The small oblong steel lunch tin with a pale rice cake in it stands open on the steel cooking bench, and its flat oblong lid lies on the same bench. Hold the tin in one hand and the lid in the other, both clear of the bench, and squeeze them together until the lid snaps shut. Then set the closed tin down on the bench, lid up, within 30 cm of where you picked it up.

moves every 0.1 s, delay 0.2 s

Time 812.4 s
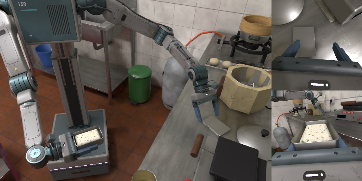C538 R460677396591501541541500409075e373650452 L591684432527580446411499454092e540630545

hold
hold
hold
hold
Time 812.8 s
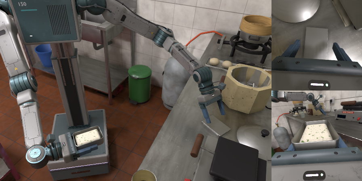C538 R460677396591501541541500409075e373650453 L599687435533579449417500445092e540632544

hold
L501502498
L503506495
L504511492
L504513491
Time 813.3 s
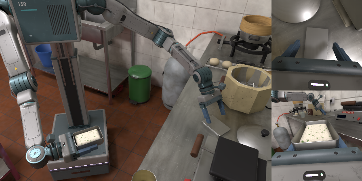C538 R460677396591501541541500409075e373650452 L599688434534579449417500445092e539632543

L504513491
L505513492
L505512492
L504510493
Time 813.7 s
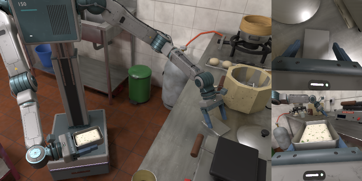C538 R460677396591501541541500409075e373650452 L601693431533579449417500445092e536638537

L502506495
hold
hold
L499498501500500500460
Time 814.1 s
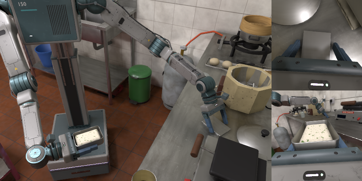C538 R460677396591501541541500409075e373650453 L603697428533579449417500445092e534641532

L499498501500500500460
L499498501500500500460
hold
L499498501500500500460
L499498501500500500490
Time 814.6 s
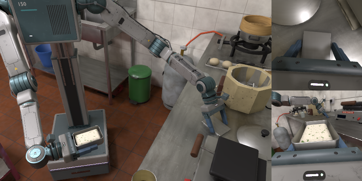C538 R460677396591501541541500409075e373650453 L603697428533579449417500445085e534641531

L499496501500500500490
L498490501500500500490
L495482501500501500500
L487471498500504500500
L476464495500508500500
L460464490500513500500
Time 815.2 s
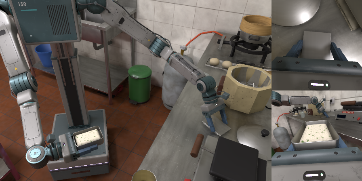C538 R460677396591501541541500409075e373650452 L603695428533580449416500445078e534640532

L447469487500517500500
L438475484499519500500
L434478483499521500500
L432480483499522500500
